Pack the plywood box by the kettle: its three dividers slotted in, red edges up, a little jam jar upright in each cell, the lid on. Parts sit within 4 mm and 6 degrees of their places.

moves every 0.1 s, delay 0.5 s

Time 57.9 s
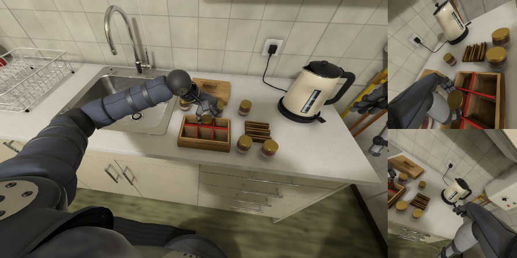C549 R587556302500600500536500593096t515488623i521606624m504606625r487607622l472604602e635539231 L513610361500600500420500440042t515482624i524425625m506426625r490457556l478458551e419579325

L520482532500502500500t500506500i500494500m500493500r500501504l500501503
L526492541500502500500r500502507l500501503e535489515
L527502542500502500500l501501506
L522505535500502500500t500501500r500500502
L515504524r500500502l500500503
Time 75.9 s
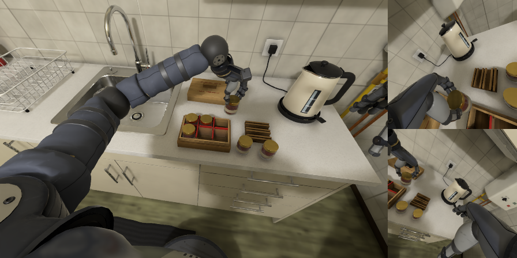C549 R587556302500600500536500593096t515488623i521606624m504606625r487607622l472604602e635539231 L534591364500600501419501441041t515482624i524426626m506426625r490458556l478458551e440570334

hold
L501508500
L500516500500500501500
L500522500
L500523500
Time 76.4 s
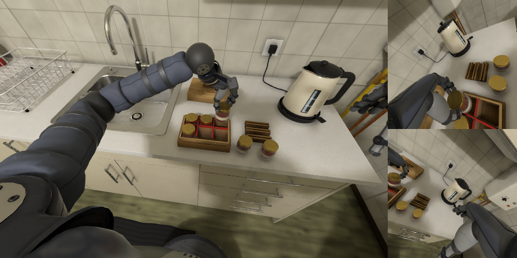C549 R587556302500600500536500593096t515488623i521606624m504606625r487607622l472604602e635539231 L528592359500600500420500440041t515482624i524426626m506426625r490458556l478458551e434572333

L500526500
L500526499
L500521499
L500514499
L500506500
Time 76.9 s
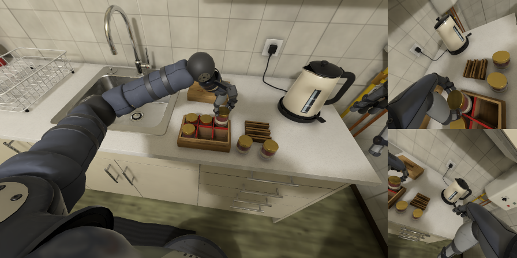C549 R587556302500600500536500593096t515488623i521606624m504606625r487607622l472604602e635539231 L529601359499600500420499440041t515482624i524426626m506426625r490458556l478458551e433576331

hold
hold
Lt500489498i500506499m500505499r500499500
Lt500496500i500502500m500502500
L500499500t500501500i500499500m500499500r500501500
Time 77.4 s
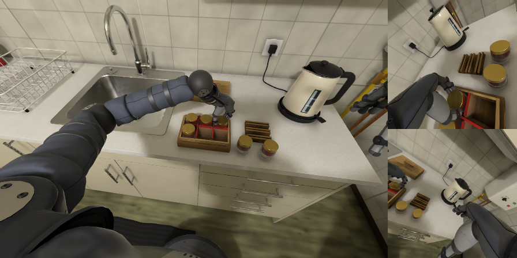C549 R587556302500600500536500593096t515488623i521606624m504606625r487607622l472604602e635539231 L529610359499600500420499440041t515482624i524426626m506426625r490458556l478458551e432580329

L500497500t500502500i500498500m500498500r500501500
L500489499t500503500i500496500m500497500
L502480497t501500500i500499500m500499500
L509475489500497500500t500504500i500495500m500495500r500500502l500501501
L517476480500494500500t500505500i500493500m500493500r500500504l500501503e518490507
L524487471500492500500r500501503l501502506e525495506
